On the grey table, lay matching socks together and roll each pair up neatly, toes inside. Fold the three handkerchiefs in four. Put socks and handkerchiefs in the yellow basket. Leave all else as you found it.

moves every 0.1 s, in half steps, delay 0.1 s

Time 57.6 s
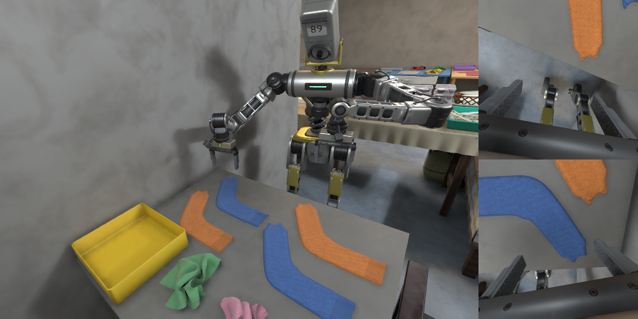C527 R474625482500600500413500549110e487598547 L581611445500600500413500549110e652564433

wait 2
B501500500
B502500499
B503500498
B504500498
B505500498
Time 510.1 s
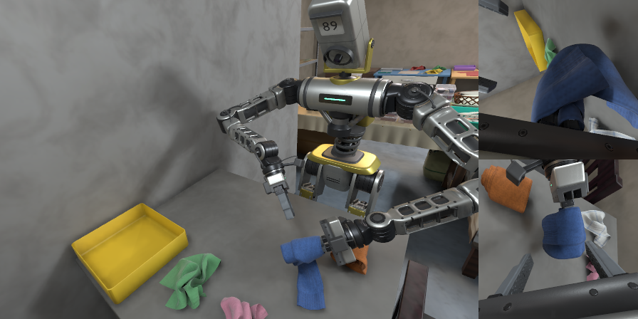C527 R530619382525573437478441423084e484571480 L530631362407535502529579447004e648584364

R475496467522490498500
R479500464522492498500
R486506460522494500500
R490508459520494502500
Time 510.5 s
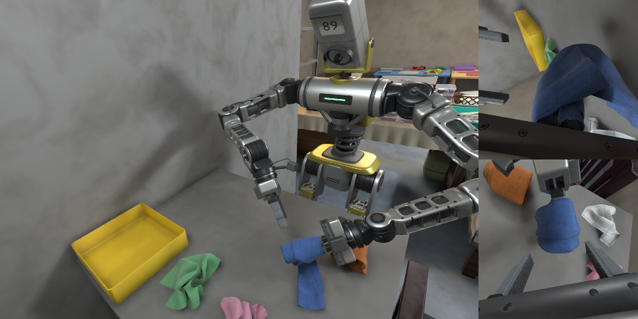C527 R523617375530584454484457411084e488566469 L530631362407535502529579447004e648584364

R495508467514494499500
R498506480508496499500
R499504492504500500500
hold
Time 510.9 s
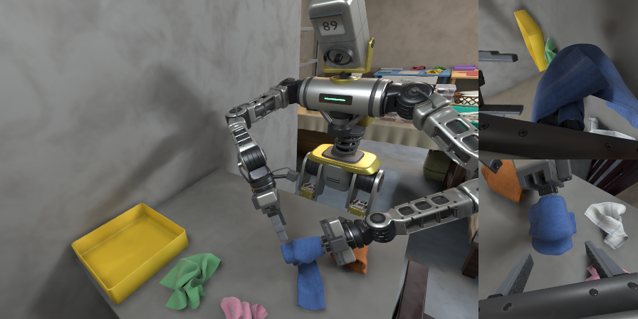C527 R522618368532588464487467407084e495565458 L530631361407535502529579447004e648584364

hold
hold
R496498500502500500460 L499500506498502500500
R494496499504500498460 L498502516496504500500
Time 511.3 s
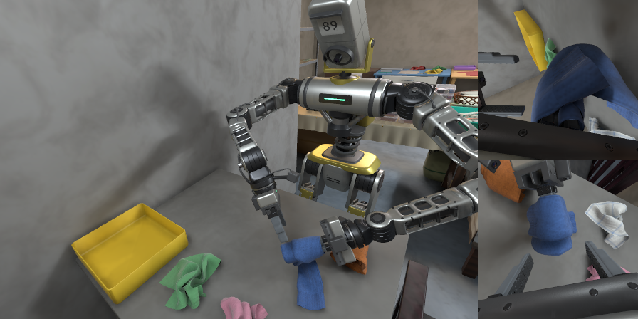C527 R521618367531589466487468406084e495565458 L530631362407535502529579446004e648584364

R492490499507500495460 L499502530492510501500
R488488503509500491485 L500504544488514503500
R485490507511498491500 L501506550486516503500
R485494509511500491500 L501506548486516503500
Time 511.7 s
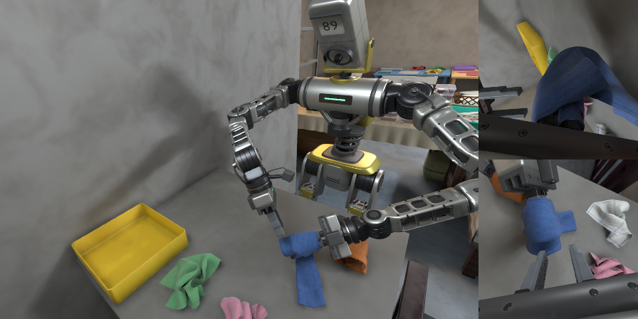C527 R519616368535589471486474404036e497564456 L530632369406535506524575439004e648585365

R487496511511502491500 L501506548488516503500
R485500513509504491500 L503506549490514503500
R484504517509508491500 L505508549490514503500
R484508521509508491500 L505510549488516501500
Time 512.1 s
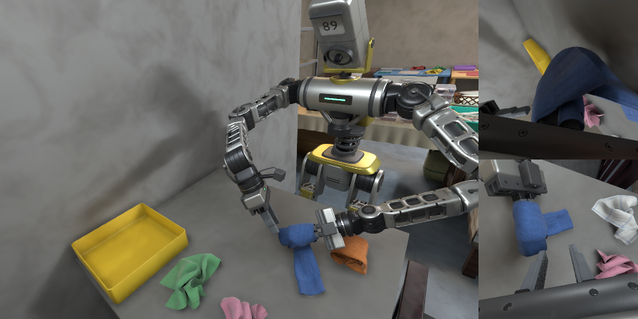C527 R516616370541588476483482403036e498564455 L531633379407534514515570430004e648587366

R484510523509508491500 L505508549488516501500
R484512523509508489500 L505508549490516503500
R486512523509508491500 L507510549490514503500
R486514525507508491500 L509510547492514503500
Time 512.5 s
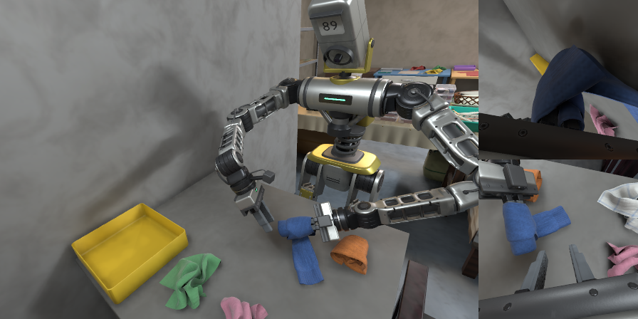C527 R513618375546586480476490403036e496566457 L532635390408534521506564423004e648589367

R487516525505508490500e484506523 L509508547492514503500
R489520525505508490500 L509508547492514503500
R489522525505510490500 L511508547492514501500
R491526527505508490500 L512510545492514501500
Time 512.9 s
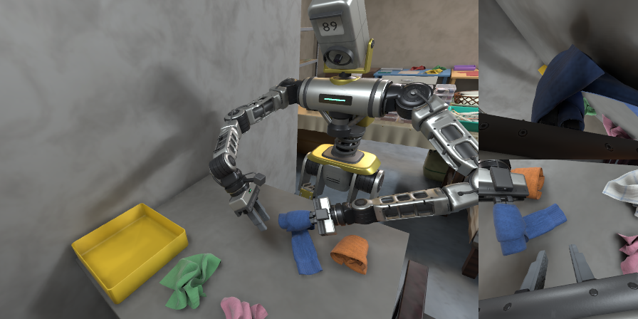C527 R510622380551584480469496405036e493568461 L534637400410534528497558419004e648591368

R492520519503506494500 L509506533494510501500
R495514512502504496500 L506504523496508502500
R499506506
hold
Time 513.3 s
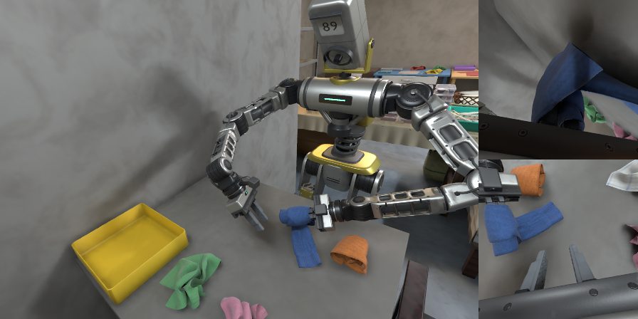C527 R509626384553582480465499406036e491571465 L535638406412534532491555417004e647591368

R500500500 L500500500
hold
hold
hold
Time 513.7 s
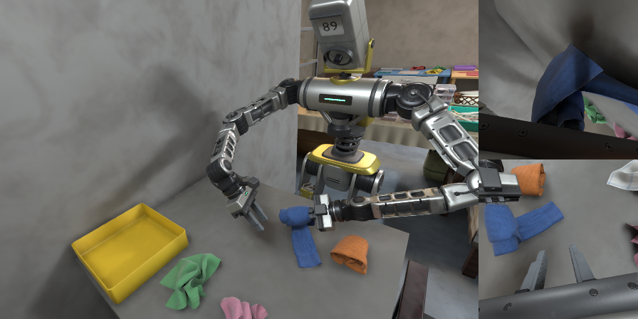C527 R509626384553582480465500406036e491571466 L535638406412534533490555417004e647591368

hold
hold
R509500495500498500500
R519502490500494502500
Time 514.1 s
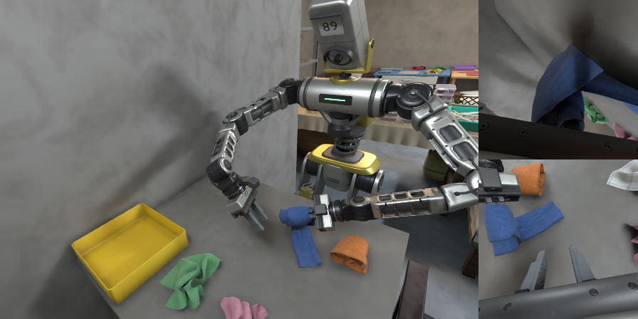C527 R509626384553582480465500406036e491571466 L535638406412534533491555417004e647591368

R538506484502490504500
R551512477501484506500
R557516475501482506500
R554520477501482508500
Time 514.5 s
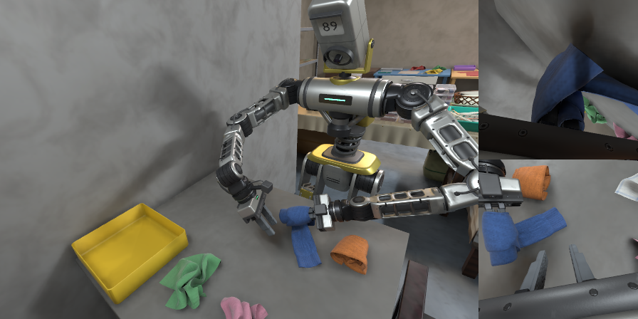C527 R517628380552584485474499403036e495571460 L535638406412534533491555417004e647591368

R550524481501484508500
R548526485501484506500
R546530486501482506500
R543532488501484508500
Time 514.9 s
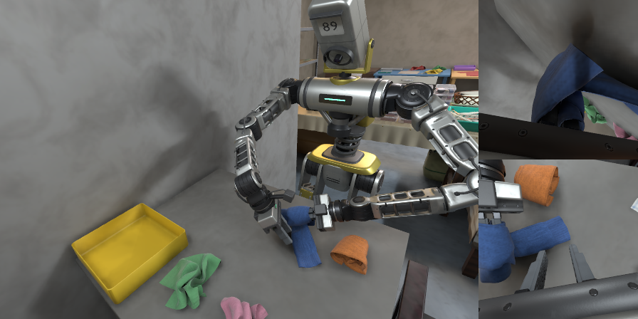C527 R528633376550587493487500401036e504573452 L535638406412534533491555417004e647591368

R541534492501490506500
R539538494500494502500
R534546497500498500500e527516489
R530550499
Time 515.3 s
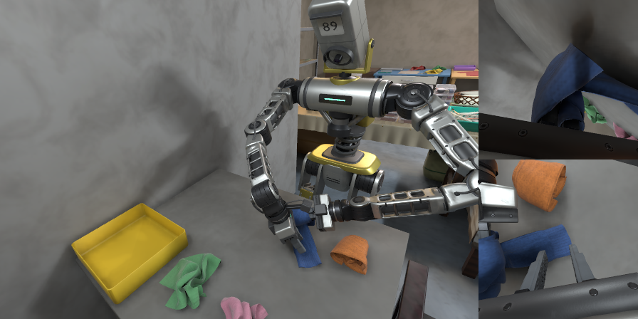C527 R537641374547588497494500400036e512576447 L535638406412534533491555417004e647591368

R524552504
R519552508
R511540507
R506524505
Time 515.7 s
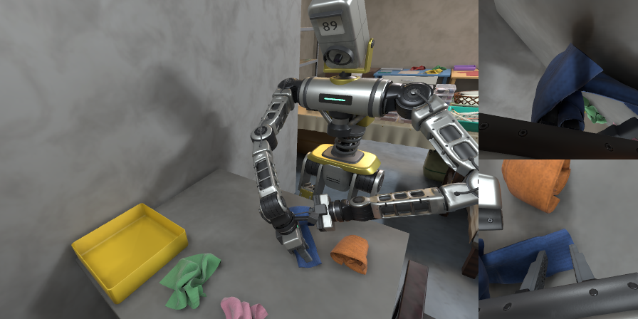C527 R542652376547588497494500400036e517580446 L535639406412535533491555417004e647591368

R502510502
hold
R500500500
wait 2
R500502500
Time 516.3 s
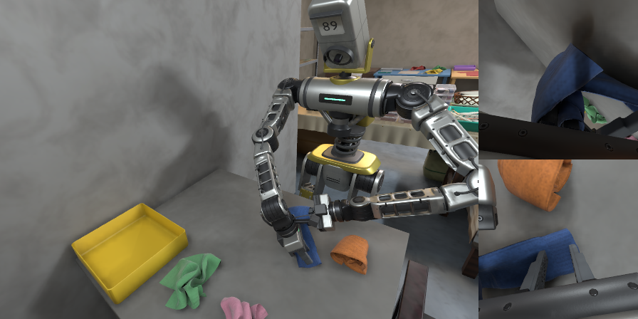C527 R542654376547588497494500400036e518582446 L535638406412534533491555417004e647591368

R500504500
R500506500
R500506500
R500506500
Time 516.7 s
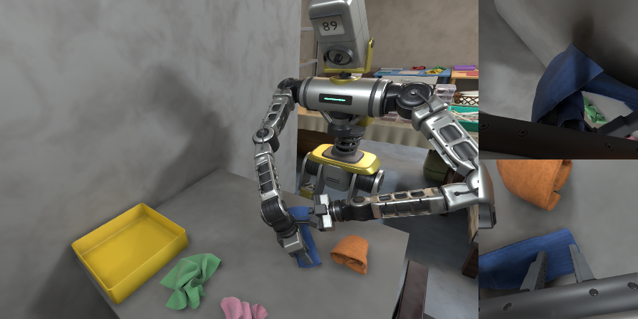C527 R542655376547588497494500400036e519582446 L535638406412534533491555417004e647591368

hold
R500502500
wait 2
R500502500500500500496
R500504500
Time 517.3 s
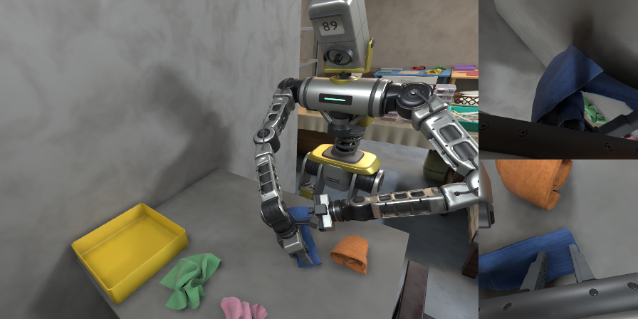C527 R542655376547588497494500400036e519583446 L536638406412534533491555417004e647591368

R500504500500500500496
hold
R500504502500500500496
hold
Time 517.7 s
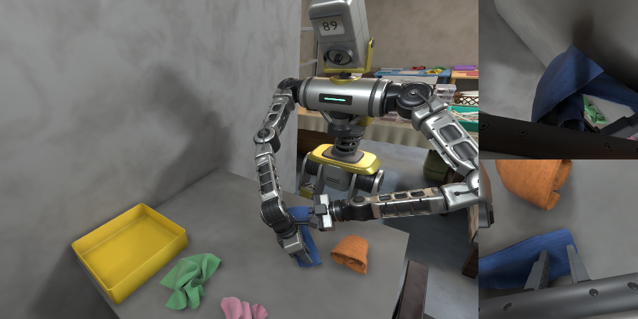C527 R542655376547588497494500400028e519583445 L536638406412534533491555417004e647591368

R500504500500500500496
hold
R500504502502500500496
hold
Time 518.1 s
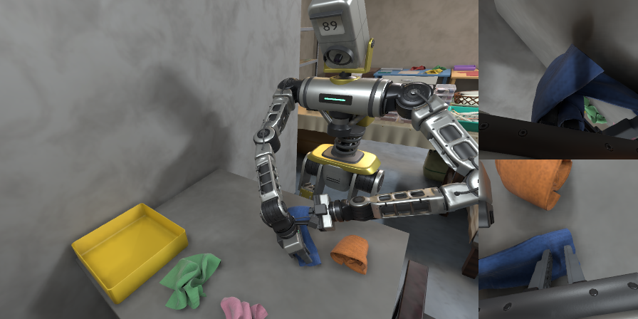C527 R542655376547588497494500400020e519583446 L536638406412534533491555417004e647591368

R500504500500500502496
hold
R500502502500500500497
hold
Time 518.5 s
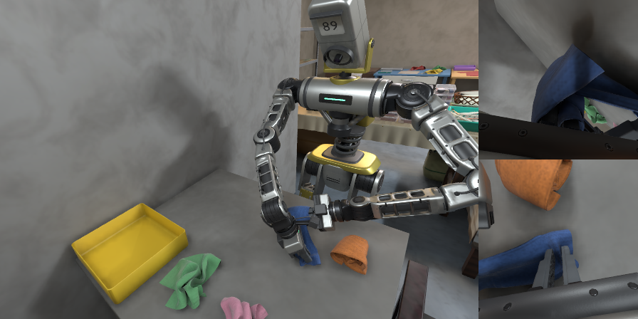C527 R542655376547588497494500400013e519583446 L535638406412534533491555417004e647591368

R500504500500500500497
hold
R500504500500500500497
hold
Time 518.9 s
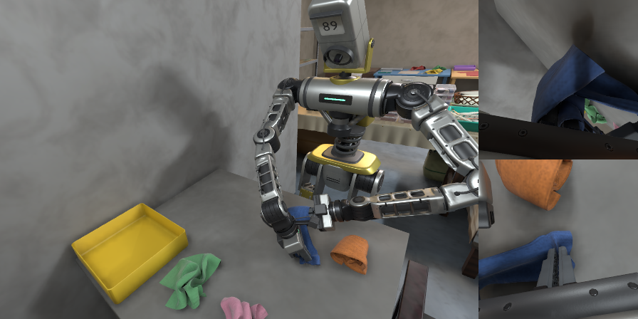C527 R542655376547588497494500400004e519583446 L536638406412534533491555417004e647591368

hold
hold
hold
R500504500500500500505
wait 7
R500502500
hold
hold
hold
R498496498500502502500
R494488497498504504500
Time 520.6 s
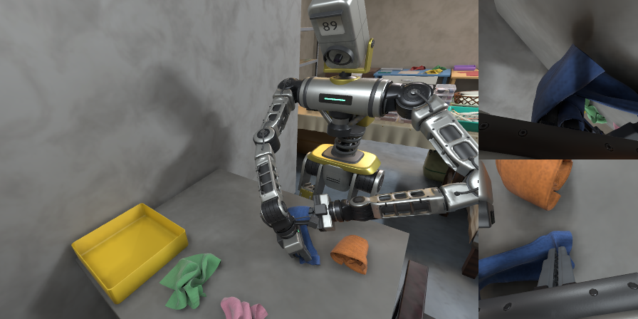C527 R542655376547588497494500400003e519583446 L536638406412534533491555417004e647591368

R486474495493506505500
R481462492491508505500
R480454494489510505500
R482454498489514507500
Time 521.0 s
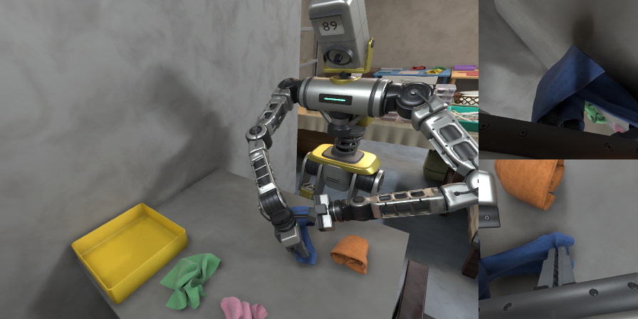C527 R539649375543590490489495401003e512581449 L535638406412534533490555417004e647591368

R483454504493518507500
R483454508495520508500
R483454510495520508500e457466528
R481454512495522508500e459462528
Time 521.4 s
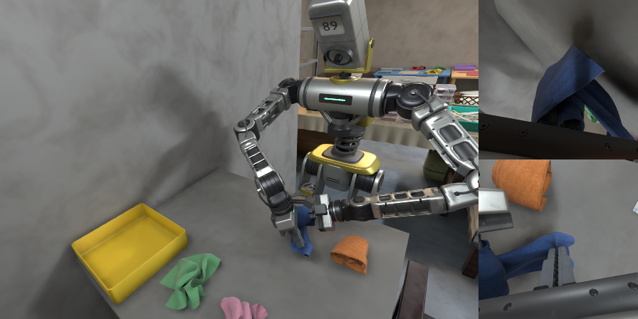C527 R536640375537591481478489403003e502576455 L535638406412534533490555417004e647591368

R481454514493522507500
R481458514493522507500
R482460516493518507500
R484462517493514507500
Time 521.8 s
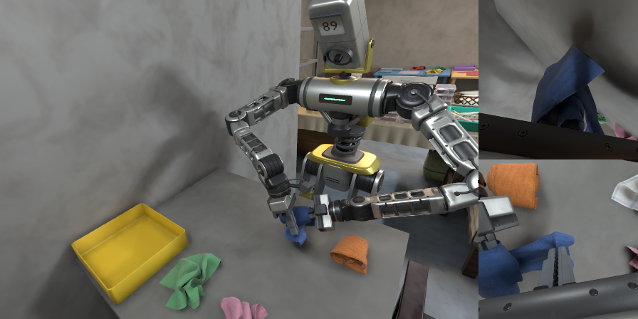C527 R532629379527592470462482409003e493568462 L535638406412534533490555417004e647591368

R487462525493510505500
R491462531492506503500
R496464538490504503500
R500468542490504503500
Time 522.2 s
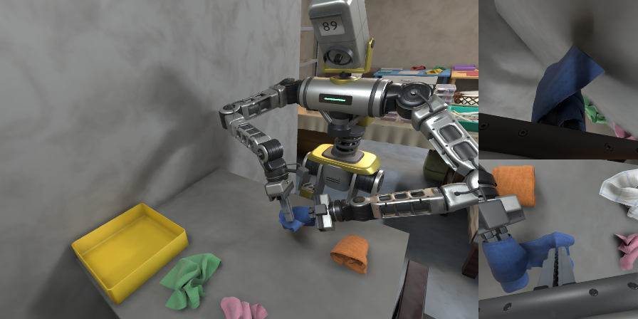C527 R529621385521591463457475413003e488564469 L535638406412534533490555417004e647591368

R502474544490504503500
R504480543490504503500e480488544
R506488543489504505500e484490539
R510492545487504505500e486494541
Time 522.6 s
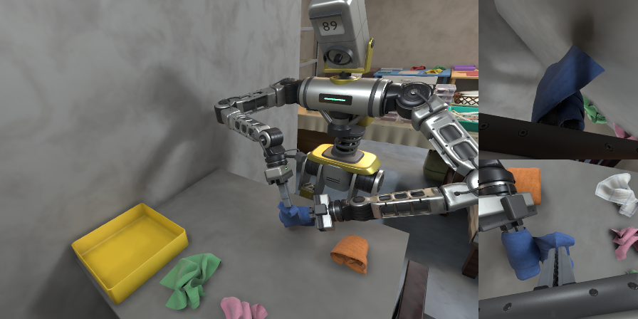C527 R530616394518588455455467417003e483561478 L535638406412534533490555417004e647591368

R513494548487506505500
R514496546487506505500
R513498535492504503500
R508498523496502502500
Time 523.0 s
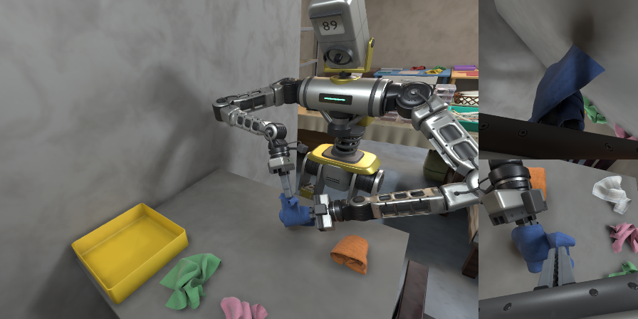C527 R532615403513584448454459422003e480561487 L535638406412534533490555417004e647591368

R503498510498500502500
hold
hold
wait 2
R502500504498500500500
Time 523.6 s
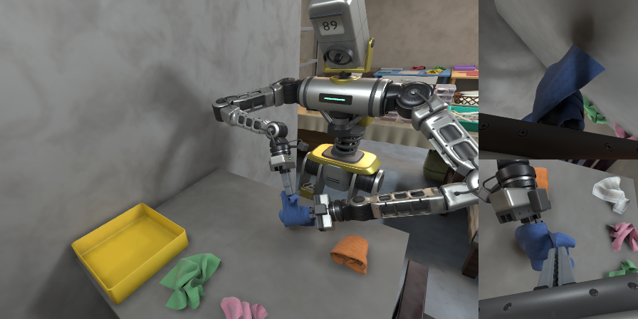C527 R533615406512583446454456423003e479562489 L535638406412534533490555417004e647591368

R503502510496502502500
R506508521492504503500
R509512527490504503500
R513514527487504505500
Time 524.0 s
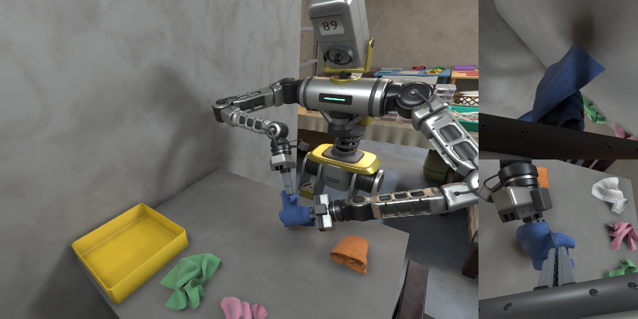C527 R534616407511582444454454424003e479563491 L535638406412534533490555417004e647591368

R514516525487504505500
R514520523485506505500
R514522521483506504500
R514524519483506506500
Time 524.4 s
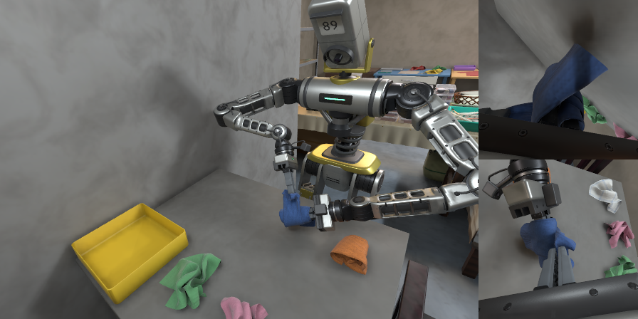C527 R537620413505576435452445431003e480570496 L536638406412534533490555417004e647591368

R512528517485506507500
R513528513485506507500
R511530509483506506500
R512532505483506506500
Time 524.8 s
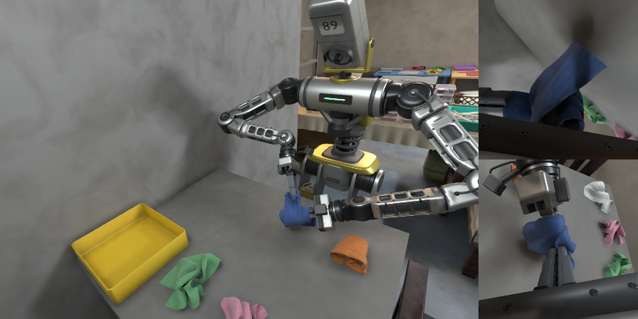C527 R539625417499568427452435441003e483580500 L536639406412535533490555417004e647591368

R510532501485506507500
R509532495485506507500e520538500
R507532491487506505500
R507524493492504503500
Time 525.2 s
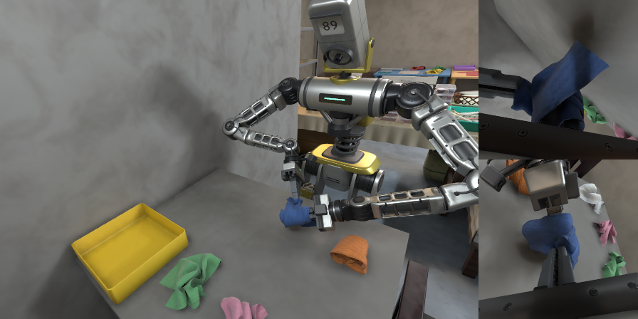C527 R542632417493558419453426451003e487589502 L536639407412535533491555417004e647591368

R504516496496502502500
R502510498498500502505
hold
hold
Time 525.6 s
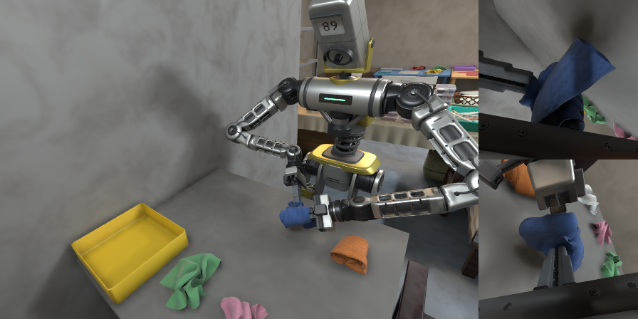C527 R542635415490553416453423457003e490593502 L536639406412535533491555417004e647591368

hold
hold
hold
hold
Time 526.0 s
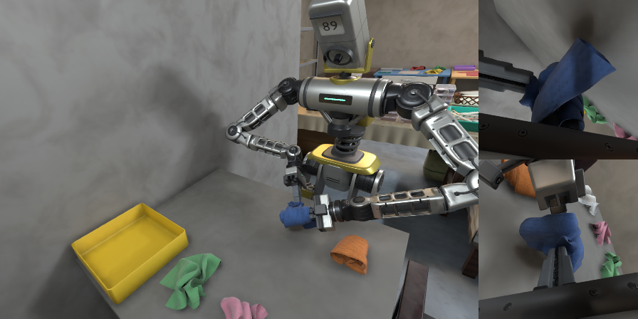C527 R542635415490553416454422457003e490594502 L536639406412535533490555417004e647591368

hold
hold
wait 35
R502508500 L500498500485506507500
R504510500 L500498500471512511500
